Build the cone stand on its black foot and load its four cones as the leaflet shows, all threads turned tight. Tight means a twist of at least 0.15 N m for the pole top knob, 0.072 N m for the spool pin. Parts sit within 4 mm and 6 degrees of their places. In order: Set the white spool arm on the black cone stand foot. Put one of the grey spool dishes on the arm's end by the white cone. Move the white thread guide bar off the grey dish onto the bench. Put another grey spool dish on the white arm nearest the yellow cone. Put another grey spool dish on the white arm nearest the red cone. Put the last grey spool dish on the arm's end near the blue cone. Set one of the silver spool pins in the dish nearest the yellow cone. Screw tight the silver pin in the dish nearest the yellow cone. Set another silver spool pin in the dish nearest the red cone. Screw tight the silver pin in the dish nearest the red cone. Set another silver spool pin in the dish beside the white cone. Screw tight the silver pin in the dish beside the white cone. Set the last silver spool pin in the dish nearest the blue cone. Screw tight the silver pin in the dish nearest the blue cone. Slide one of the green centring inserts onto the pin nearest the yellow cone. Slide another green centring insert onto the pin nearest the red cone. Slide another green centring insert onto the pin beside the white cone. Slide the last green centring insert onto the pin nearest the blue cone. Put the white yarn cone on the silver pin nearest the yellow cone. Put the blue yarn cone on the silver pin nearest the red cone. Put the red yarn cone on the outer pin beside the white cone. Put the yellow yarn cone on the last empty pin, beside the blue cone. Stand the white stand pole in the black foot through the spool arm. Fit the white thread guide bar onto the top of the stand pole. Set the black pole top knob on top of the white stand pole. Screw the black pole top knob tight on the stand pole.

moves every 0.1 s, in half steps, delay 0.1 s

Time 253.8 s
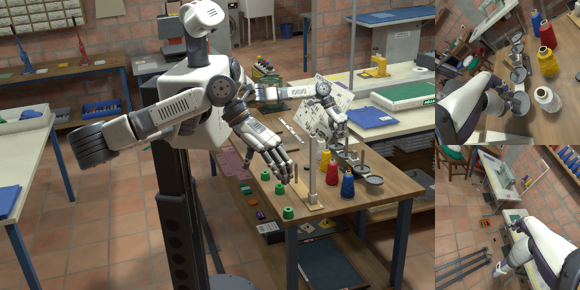C526 R517624467500600500582500443096t515488623i521606624m504606625r487607622l472604602e417596465 L621715689500600501450499587002t514464624i524444625m505448624r490458556l478458551e532660702

L501498496498582500500
L499496496498540502500m501503498r500499500
L497498496500512502500
hold
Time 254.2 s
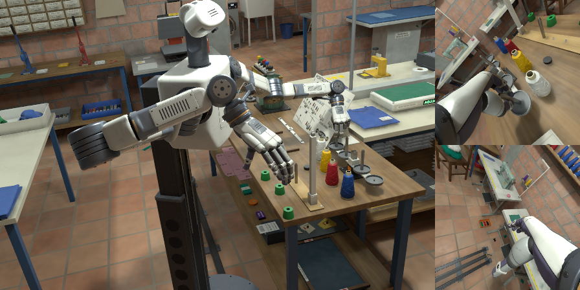C526 R517624467500600500582500443096t515488623i521606624m504606625r487607622l472604602e417596465 L621714689501600500503500600002t515463624i524444625m506448624r490457556l478458551e548654695

L499500496t501489496i498509497m500501500
Lt501490497i498509497
Lt501491497i499507497m500501500
L502500498500496500500t500496499i499503499m500500499
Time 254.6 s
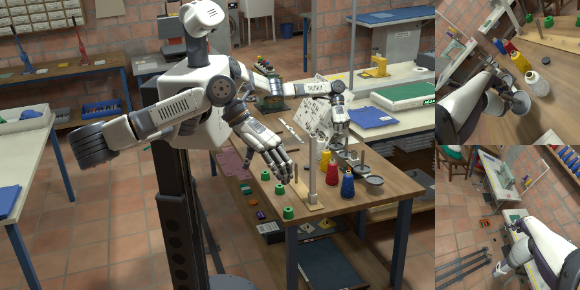C526 R517624467500600500582500443096t515488623i521606624m504606625r487607622l472604602e417596465 L621714688500600500504500600003t515464624i524443626m506447624r490457556l478458551e548654695

L500500498500492500500t500500499i500499500m500499500
L500500498500486500500t500502500i500497500m500497500
L500500498500476500500t500504500i500495500m500495500
L500500498500446500500
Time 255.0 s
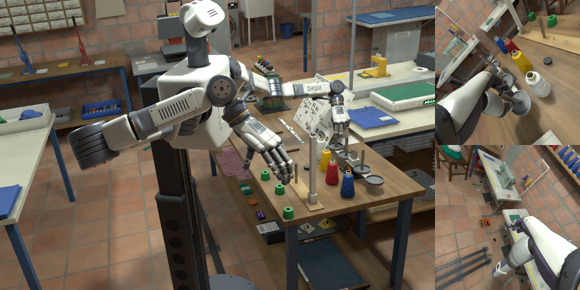C526 R517624467500600500582500443096t515488623i521606624m504606625r487607622l472604602e417596465 L621714688500600500497500600008t515467624i524442625m506446624r490457556l478458551e546656696

L500500500500412500500
L498500500500390500500
L498498500500384498500e393530534
L498498498498386498500t500499500i500499500m500497500r500501501l500501501e406542509
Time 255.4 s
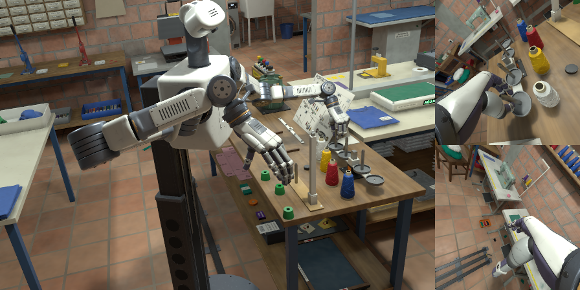C526 R517624467500600500582500443096t515488623i521606624m504606625r487607622l472604602e417596465 L621715688499600501443499582013t515469624i524438626m506442624r490457556l478458551e527661704

L500500498498390498500r500502503l500502503e426552483
L502502500500392498500m500497501r500501503l500501503
L502500500502390500500e464560452
L502500500502386500500r500500502l501500502
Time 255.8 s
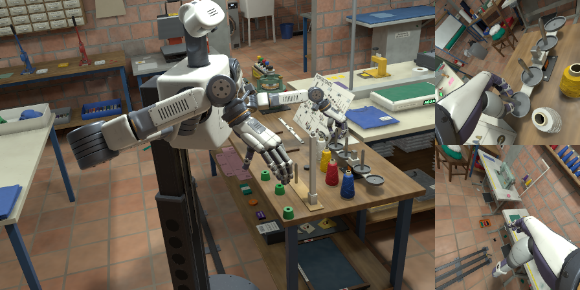C526 R517624466500600500582500443096t515488623i521606624m504606625r487607622l472604602e417596465 L621714688500600500402500522015t515469624i524437626m506439625r490458559l478459553e516671699

L500500500500384500500
L502500500500384500500m500499500r500500502
L502502500502382500500t500501500r500500502l500500502
L502502498502382502500i500501500
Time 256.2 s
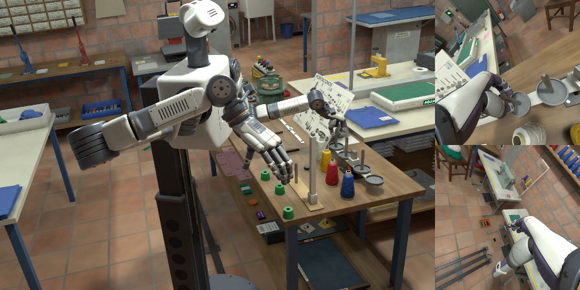C526 R517624467500600500582500443096t515488623i521606624m504606625r487607622l472604602e417596465 L621714688501600499415500447015t515468624i524437626m506438625r490458561l478460555e519683681

L502502498500382502500r500500502
L502500498500384502500r500500502l500500502
L502500498500382502500r500500502
L500500498501382504500r500500502
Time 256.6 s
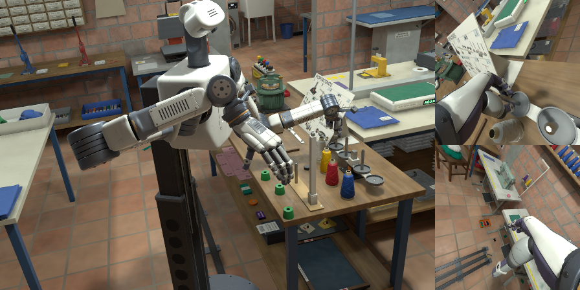C526 R517624467500600500582500443096t515488623i521606624m504606625r487607622l472604602e417596465 L621714689501600499477500403016t515469624i524438626m506438625r490458563l478460557e535685662

L499500496501382504500l501500501e606448435
L499500496501406504500r500501501
L501498496500448502500r500501501
Ll500501501
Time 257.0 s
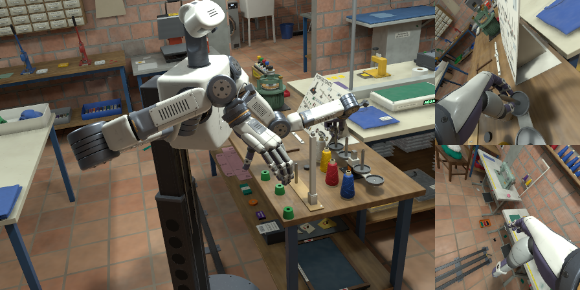C526 R517624466500600500582500443096t515488623i521606624m504606625r487607622l472604602e417596465 L621715688501600500545500411016t515469624i524438626m506438625r490459565l479460558e551676653

Lr500501501
hold
hold
hold
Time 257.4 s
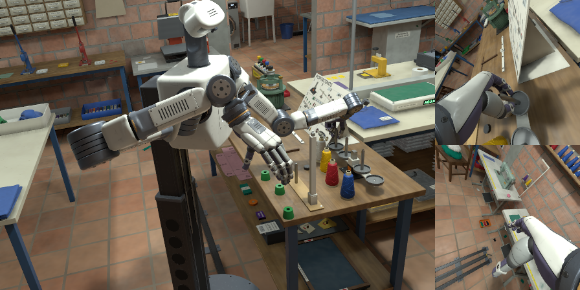C526 R517624467500600500582500443096t515488623i521606624m504606625r487607622l472604602e417596465 L621714688501600500547500412016t515469624i524438626m506438625r490460566l478461559e551676653

L500502500500504502500t500496500i500506500m500504500
L498500500500506500500
L496500501500508500500t500496500i500506500m500504500
L498500500500510500500t500496500i500506499m500505500
